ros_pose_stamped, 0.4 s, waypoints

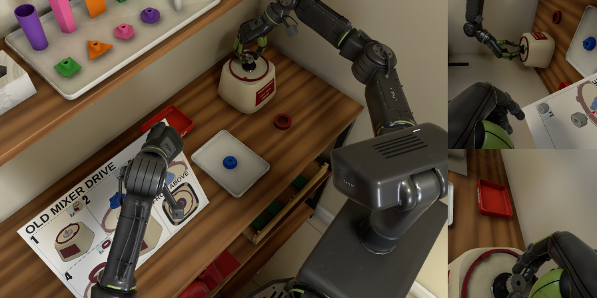R 590 -426 166, 1 1 -100, 68 73 1, 21, tips 15 28 124, 24 64 126, 6 63 125, -10 42 56, -22 41 51. L 517 62 304, 68 -8 -73, 11 99 0, 31, tips 15 -15 124, 15 -78 125, 6 -44 74, -10 -40 66, -21 -39 60. Base. Camera 65 409 1144, 33 -44 -84, -79 -61 1
right_pose: {position: {x: 0.5902, y: -0.4262, z: 0.1664}, orientation: {x: 0.365, y: 0.931, z: 0.005, w: 0.002}}
right_gripper: {position: 0.0206}
right_thumb: {thumb_x: 0.0148, thumb_y: 0.0280, thumb_z: 0.1243}
right_index: {index_x: 0.0237, index_y: 0.0643, index_z: 0.1257}
right_middle: {middle_x: 0.0057, middle_y: 0.0629, middle_z: 0.1248}
right_ring: {ring_x: -0.0103, ring_y: 0.0421, ring_z: 0.0559}
right_little: {little_x: -0.0221, little_y: 0.0415, little_z: 0.0510}
left_pose: {position: {x: 0.5172, y: 0.0618, z: 0.3041}, orientation: {x: 0.051, y: 0.927, z: -0.021, w: 0.370}}
left_gripper: {position: 0.0310}
left_thumb: {thumb_x: 0.0151, thumb_y: -0.0151, thumb_z: 0.1244}
left_index: {index_x: 0.0151, index_y: -0.0785, index_z: 0.1255}
left_middle: {middle_x: 0.0062, middle_y: -0.0437, middle_z: 0.0742}
left_ring: {ring_x: -0.0096, ring_y: -0.0404, ring_z: 0.0663}
left_little: {little_x: -0.0213, little_y: -0.0390, little_z: 0.0595}
base: {forward: 0.0000, left: 0.0000, turn_left: 0.000}

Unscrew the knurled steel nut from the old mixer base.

right_pose: {position: {x: 0.5888, y: -0.4264, z: 0.1671}, orientation: {x: 0.650, y: 0.760, z: 0.006, w: 0.002}}
right_gripper: {position: 0.0337}
right_thumb: {thumb_x: 0.0148, thumb_y: 0.0220, thumb_z: 0.1243}
right_index: {index_x: 0.0237, index_y: 0.0712, index_z: 0.1257}
right_middle: {middle_x: 0.0058, middle_y: 0.0699, middle_z: 0.1248}
right_ring: {ring_x: -0.0103, ring_y: 0.0407, ring_z: 0.0638}
right_little: {little_x: -0.0209, little_y: 0.0391, little_z: 0.0578}
left_pose: {position: {x: 0.5161, y: 0.0610, z: 0.3046}, orientation: {x: 0.051, y: 0.927, z: -0.021, w: 0.371}}
left_gripper: {position: 0.0311}
left_thumb: {thumb_x: 0.0153, thumb_y: -0.0157, thumb_z: 0.1243}
left_index: {index_x: 0.0151, index_y: -0.0786, index_z: 0.1255}
left_middle: {middle_x: 0.0065, middle_y: -0.0437, middle_z: 0.0745}
left_ring: {ring_x: -0.0097, ring_y: -0.0407, ring_z: 0.0664}
left_little: {little_x: -0.0211, little_y: -0.0390, little_z: 0.0597}
base: {forward: 0.0001, left: 0.0000, turn_left: 0.000}
